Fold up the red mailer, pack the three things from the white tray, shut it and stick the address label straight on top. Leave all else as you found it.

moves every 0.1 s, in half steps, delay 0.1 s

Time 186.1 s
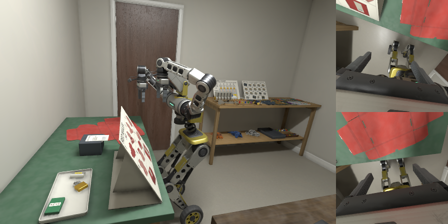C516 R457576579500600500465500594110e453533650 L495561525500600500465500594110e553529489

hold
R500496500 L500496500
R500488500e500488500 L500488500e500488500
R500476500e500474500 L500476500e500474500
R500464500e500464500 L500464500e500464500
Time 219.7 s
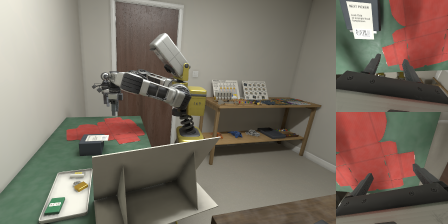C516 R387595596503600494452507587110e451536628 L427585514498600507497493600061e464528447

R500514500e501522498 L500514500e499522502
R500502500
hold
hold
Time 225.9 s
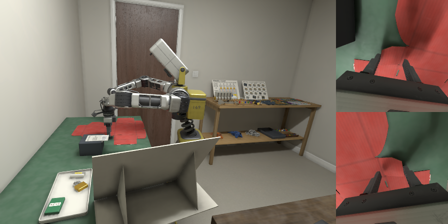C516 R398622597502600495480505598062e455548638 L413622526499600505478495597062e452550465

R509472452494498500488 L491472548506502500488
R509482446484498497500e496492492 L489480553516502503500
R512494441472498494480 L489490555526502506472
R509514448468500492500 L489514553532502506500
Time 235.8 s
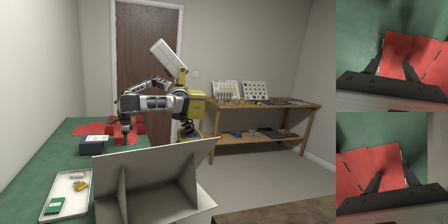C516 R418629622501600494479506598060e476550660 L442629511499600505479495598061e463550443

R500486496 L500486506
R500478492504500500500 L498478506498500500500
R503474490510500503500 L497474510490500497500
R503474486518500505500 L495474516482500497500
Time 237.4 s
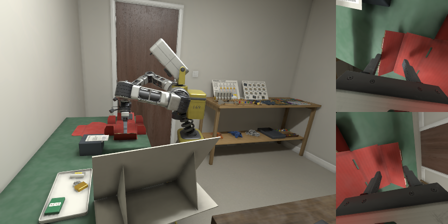C516 R420618614494595530480469593059e465540648 L441618518507595470480531593059e451541472

R492500542437500486495 L510498459563498516495
R492510538439500486500 L508510462561500514500
R492516534439500488494 L508518466561500514494e610548376
R492524528439500488500 L506524474561500514500e614550399
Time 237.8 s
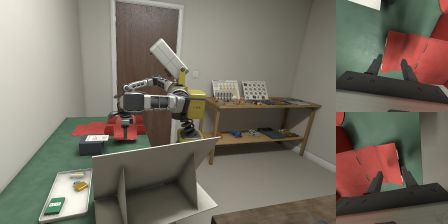C516 R418618623504598482479518596045e479548662 L443619510496598518479482596045e468547438

R497526520445498489500 L505524480557500511500
R497516510466498494500 L501516488534500506500
R498504502488500497500 L498506496510500503500
hold
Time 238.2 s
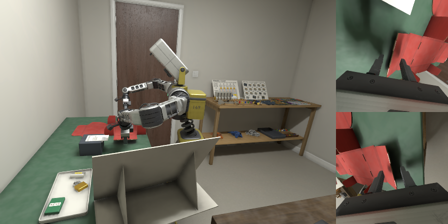C516 R417622627510587451481550585046e480555663 L444622506489587549482450585046e488556422

hold
R507508476488500497492 L495506520514500503492
R511514455476500497475e496510498 L490512541524500505475
R511516451486500497500 L487514549
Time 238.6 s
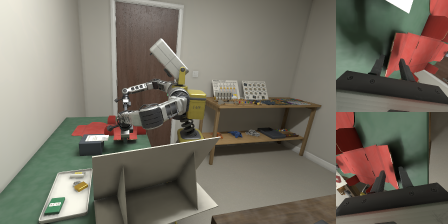C516 R418624623512583446482556581024e480556663 L443624509488583554482444581025e488557422

R511510455500500500491 L489510545500500500491
R506506470 L494506528
R501502490502500500488 L500502508498500500488
L500500500
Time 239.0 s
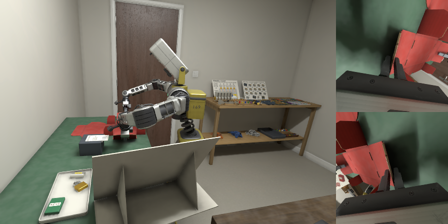C516 R420625615512582443483558580003e479557663 L441625517488582556483442580003e481559426

R500496504504500500500 L500498498496500500500
R502480496522500503500 L498480506480500495500
R503460486540500508500 L495460514460500492500
R505452476547500511500 L495452524453500489500e419434575
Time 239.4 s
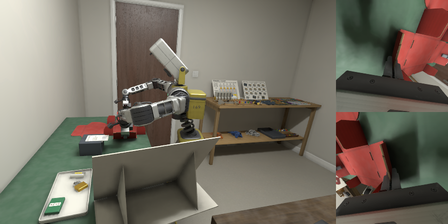C516 R420622614510588454482547586002e480555663 L441622518490588547481452586002e478557428

R508454468550500509500e479450481 L492454532451500489500
R508460462550500509500e468446470 L492460536449500489500
R508464458550498509500e455446455 L492464540451500489500
R509470456548498509500e447450443 L491470546453500489500
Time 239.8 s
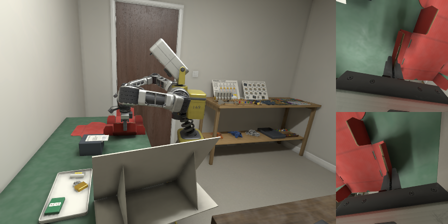C516 R421613608502600491479509597002e476544659 L439613524498600509478491597002e461542448

R509476456544500509500 L491476546457500489500
R506488472528500506500 L494486530474500494500
R500498492506500500500 L500498508496500498500
R497508514480500495500 L503508484518500503500
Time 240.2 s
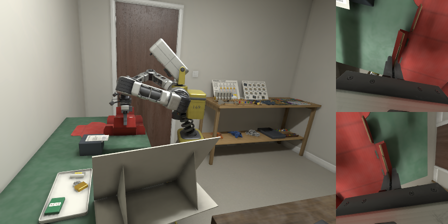C516 R423608601496598518479482596002e466535648 L438608531504598483479517596002e452535473

R494514532462500492528 L508516468536500508528
R492512540453500489500 L508512460547500511500
R492494540451500489537 L510494461549500511525
R490452537464502492500 L512454463536500508500
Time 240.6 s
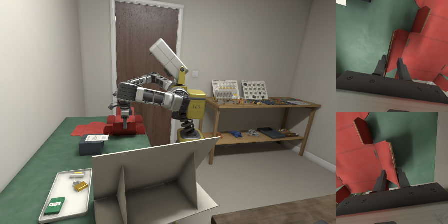C516 R421610608503599488479512597040e474542657 L439610524497599512479488597039e458540454

R482420525482500493500e512484505 L516422473518500505500
R461434484502500492500e462464464 L535432514498500506500
R439468440518500493500e418462423 L557464557484498507500
R431500422525498491500e400474396 L563498578475498509500
